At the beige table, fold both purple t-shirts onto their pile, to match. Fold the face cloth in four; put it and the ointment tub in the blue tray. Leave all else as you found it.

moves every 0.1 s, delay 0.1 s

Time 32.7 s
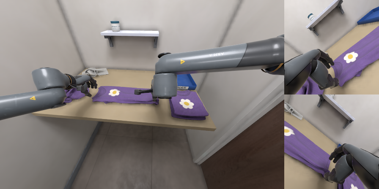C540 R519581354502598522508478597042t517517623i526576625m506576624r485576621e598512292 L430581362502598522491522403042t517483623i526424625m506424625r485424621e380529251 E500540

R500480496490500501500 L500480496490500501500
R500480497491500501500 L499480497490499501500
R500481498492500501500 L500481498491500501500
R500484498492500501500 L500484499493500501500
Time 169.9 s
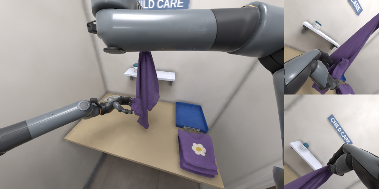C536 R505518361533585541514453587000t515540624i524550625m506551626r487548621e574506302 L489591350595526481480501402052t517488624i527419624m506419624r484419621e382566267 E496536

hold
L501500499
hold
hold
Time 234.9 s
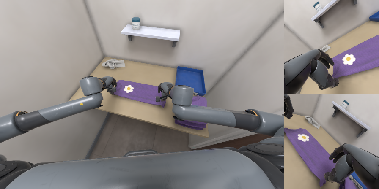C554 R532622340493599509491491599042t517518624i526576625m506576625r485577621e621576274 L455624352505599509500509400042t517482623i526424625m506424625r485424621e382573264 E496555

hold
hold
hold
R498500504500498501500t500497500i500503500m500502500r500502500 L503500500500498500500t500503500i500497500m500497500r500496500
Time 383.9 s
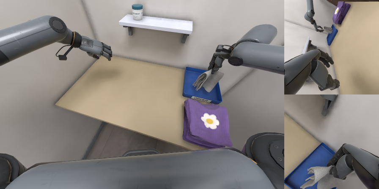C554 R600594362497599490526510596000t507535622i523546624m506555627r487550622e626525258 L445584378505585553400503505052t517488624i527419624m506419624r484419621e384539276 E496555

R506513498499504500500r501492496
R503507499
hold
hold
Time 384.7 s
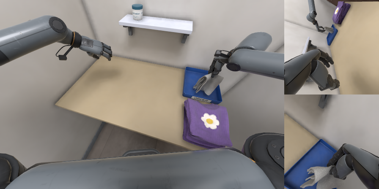C554 R602597361497599489529511595000t507535622i523546623m506555627r487548621e626526258 L445584378505585553400503505052t517488624i527419624m506419624r484419621e384539276 E496555

hold
hold
hold
hold
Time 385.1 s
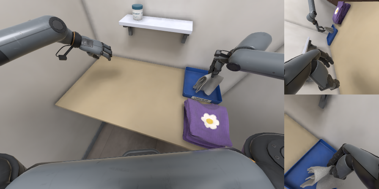C554 R602597361497599489529511595000t507535622i523546623m506555627r487548621e626526258 L445584378505585553400503505052t517488624i527419624m506419624r484419621e384539276 E496555

hold
hold
hold
hold
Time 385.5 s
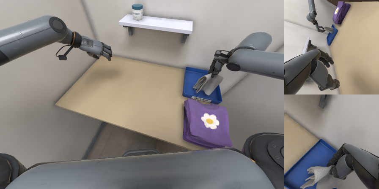C554 R602597361497599489529511595000t507535622i523546623m506555627r487548621e626526258 L445584378505585553400503505052t517488624i527419624m506419624r484419621e384539276 E496555

hold
hold
R500502501
R500505502
R501509504
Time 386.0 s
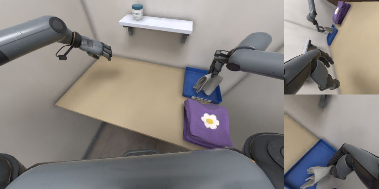C554 R602598361497599489529511595000t507535622i523546623m506555627r487548621e626526259 L445584378505585553400503505052t517488624i527419624m506419624r484419621e384539276 E496555

R502511506
R503512508
R503512510499500500500
R503512512
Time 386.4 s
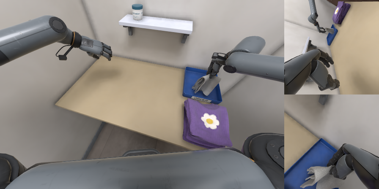C554 R603603364497599489529512595000t507535622i523546623m506555627r487548621e626529263 L445584378505585553400503505052t517488624i527419624m506419624r484419621e384539276 E496555

R503511513
R504510514499500500500
R505510514e498505514
R504510514499500501500e497504515
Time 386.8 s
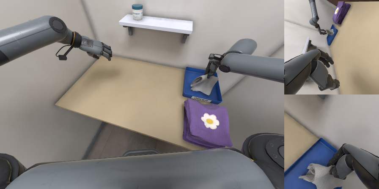C554 R605608370496599487529514595000t507535622i523546623m506555627r487548621e625532270 L445584378505585553400503505052t517488624i527419624m506419624r484419621e384539276 E496555

R504510514
R504511513499500500500
R505511513499500500500
R505510513499500500500
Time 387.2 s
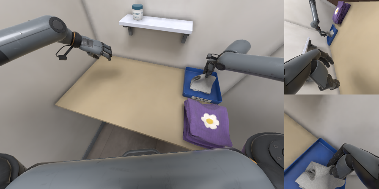C554 R606612376496599485528515595000t507535622i523546623m506555627r487548621e624535276 L445584378505585553400503505052t517488624i527419624m506419624r484419621e384539276 E496555

R504510513499500500500
R504511514
R504511513
R504511513500500500500
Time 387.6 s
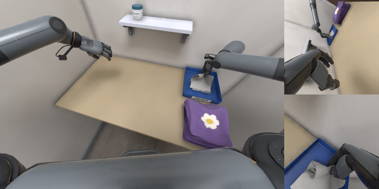C554 R608617382495599484528517595000t507535622i523546623m506555627r487548621e622538282 L445584378505585553400503505052t517488624i527419624m506419624r484419621e384539276 E496555

R504511512
R503510511
R503509510
R502506508
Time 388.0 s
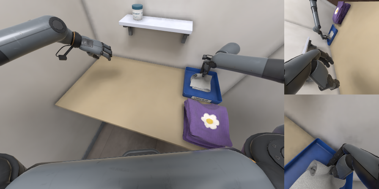C554 R610622387495599484528517595000t507535622i523546623m506555627r487548621e620542287 L445584378505585553400503505052t517488624i527419624m506419624r484419621e384539276 E496555

R501504505
R501502502
hold
hold
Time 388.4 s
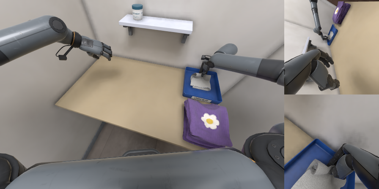C554 R610624389495599484528517595000t507535622i523546623m506555627r487548621e619543288 L445584378505585553400503505052t517488624i527419624m506419624r484419621e384539276 E496555

R500500500499500500500
R501501502497501501500
R502502505496501502500
R502502505495500502500
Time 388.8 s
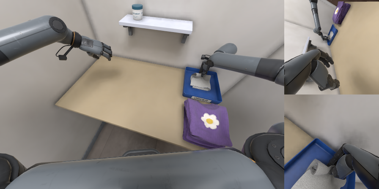C554 R611624390494598481528520594000t507535622i523546623m506555627r487548621e618544290 L445584378505585553400503505052t517488624i527419624m506419624r484419621e384539276 E496555

R501503504494500502500
R501503502494500502500
R500503500494500501500
R499503499493500501500
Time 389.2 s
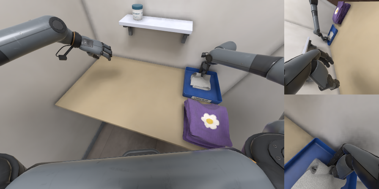C554 R611625390491596473528528592000t507534622i523546623m506555627r487547621e616545293 L445584378505585553400503505052t517488624i527419624m506419624r484419621e384539276 E496555

R499503498493500502500
R499503498495500502500
hold
hold
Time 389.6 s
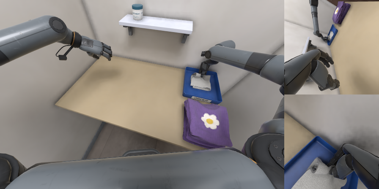C554 R611626389489593465527536589000t507534622i523546623m506555627r487547621e613547297 L445584378505585553400503505052t517488624i527419624m506419624r484419621e384539276 E496555

R500500499
hold
Rt514537483i499483491m500486492r500498499
R500499500t511518494i500501499m500499497r499508500
Rt510494500i502523502m500514498r498521502
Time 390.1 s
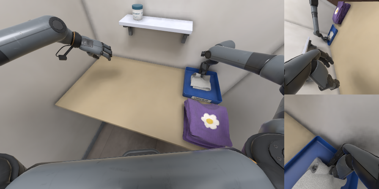C554 R611626389489593465527536589001t507535622i524548624m506556626r487549621e613547297 L445584378505585553400503505052t517488624i527419624m506419624r484419621e384539276 E496555

R500498500501500500500t509484501i503529502m500518498r498524502
Rt509480501i502523499m500517498r499516499
R501499500t503487501i501511499r499509499
R500499500501500500500t500496500i500502499m500507499
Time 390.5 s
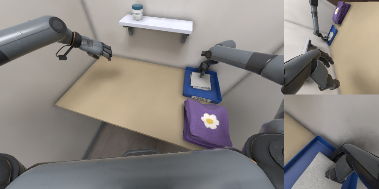C554 R611626389489594466527535590039t518520623i526575625m506574624r485571621e614546297 L445584378505585553400503505052t517488624i527419624m506419624r484419621e384539276 E496555

R500499500m500504500
R500499500t499501500
R501499500500500499500m500501501
R501498500501500499500m500500501
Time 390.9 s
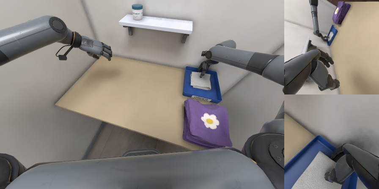C554 R611625389490594467527534590043t517518623i526575624m506579624r485574621e614546296 L445584378505585553400503505052t517488624i527419624m506419624r484419621e384539276 E496555

Rt500501500m500498501
R500498500m500497500
Rm500497500
hold
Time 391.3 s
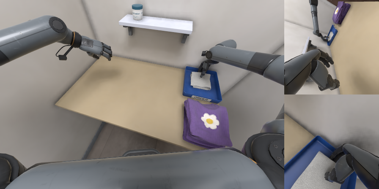C554 R611625389490594468527533590041t517519623i526575624m506576625r485575621e614545295 L445584378505585553400503505052t517488624i527419624m506419624r484419621e384539276 E496555

R500500500501500500500
hold
hold
hold
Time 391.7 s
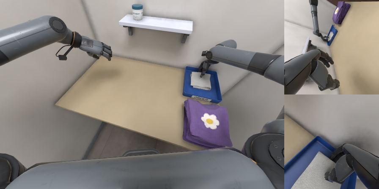C554 R611625389490595469527532591040t517519623i526575624m506575625r485575621e615545295 L445584378505585553400503505052t517488624i527419624m506419624r484419621e384539276 E496555

R500495500503500499500
R500490501506499498500e505490493
R500487500507500497500
R499487500507500498500
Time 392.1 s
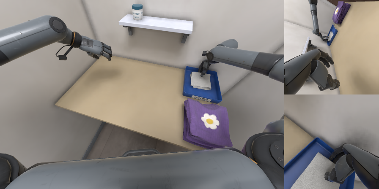C554 R611621390493597476528525593040t517519623i526575624m506575625r485575621e617542292 L445584378505585553400503505052t517488624i527419624m506419624r484419621e384539276 E496555

R500489499506500499500
R500489499504500499500
R500489499504500499500
R500488499504500499500
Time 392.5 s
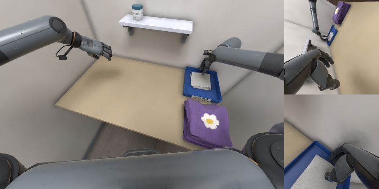C555 R611616390495598483528518594040t517519623i526575624m506575625r485575621e619540288 L445584378505585553400503505052t517488624i527419624m506419624r484419621e384539276 E496555

R500488498504500499500
R500488498504500499500
R501493498
hold
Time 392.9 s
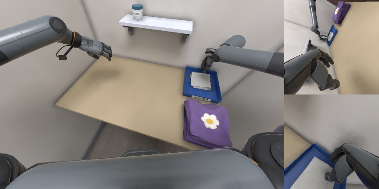C554 R611612389496599488528512595040t517519623i526575624m506575625r485575621e620538285 L445584378505585553400503505052t517488624i527419624m506419624r484419621e384539276 E496555

hold
hold
R500495498501500499500
R501489496503499499500
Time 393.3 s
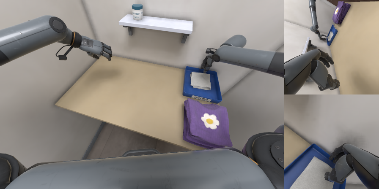C555 R611612389497599488528512595040t517519623i526575624m506575625r485575621e621538284 L445584378505585553400503505052t517488624i527419624m506419624r484419621e384539276 E496555

R502482495505499499500
R503477493507499498500
R503470492508499497500
R503467491509498497500
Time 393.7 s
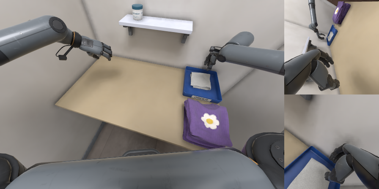C554 R612602387500600498527502596040t517519623i526575624m506575625r485575621e623534277 L445584378505585553400503505052t517488624i527419624m506419624r484419621e384539276 E496555

R504466491509498498500
R504466492508499498500
R504466493508499498500
R503467493507498498500
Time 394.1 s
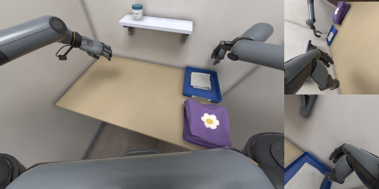C554 R614587384504599511525488596040t517519623i526575624m506575625r485575621e625529267 L445584378505585553400503505052t517488624i527419624m506419624r484419621e384539276 E496555

R504466494506498499500
R504466494506499499500
R503469495506499499500
R503474495505499499500
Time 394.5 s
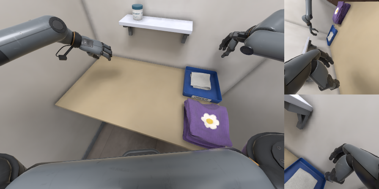C554 R616573382505598521522479595040t517519623i526575624m506575625r485575621e626525259 L445584378505585553400503505052t517488624i527419624m506419624r484419621e384539276 E496555

R502480497504499499500
R502486498
R501493499501500500500
hold
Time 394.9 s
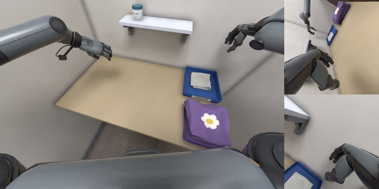C554 R617566381506597525521475594040t517519623i526575624m506575625r485575621e625524257 L445584378505585553400503505052t517488624i527419624m506419624r484419621e384539276 E496555

hold
hold
R495495499500498499500t500493500i501506500m500506500r499507500
R489489497499496498500t500488500i501511500m500512500r499513500
R482483494498494497500t500484500i501516500m500516500r499515500
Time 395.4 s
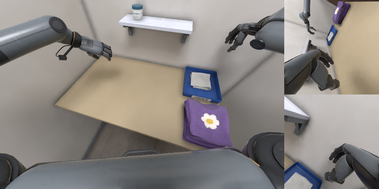C555 R615565380506597525519474595047t517515623i526579624m506579625r485579621e625524256 L445584378505585553400503505052t517488624i527419624m506419624r484419621e384539276 E496555

R477479492497493496500t500483500i502516500m500517500r498517500
R471473492497491495500t500482499i502517500m500517500r499514499
R467472493496489495500t500485498i501513499m500515500r499512499
R465473495496489495500i501507499r499508500
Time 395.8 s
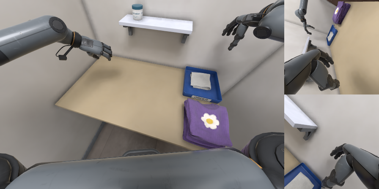C554 R604555377510597522506477597092t517493623i529602625m506601625r483599621e625523257 L445584378505585553400503505052t517488624i527419624m506419624r484419621e384539276 E496555

R463475497496489495500i500502499r499506500
R464477500496489495500
R464479504496489494500
R462481507498488494500r500501500e493497528
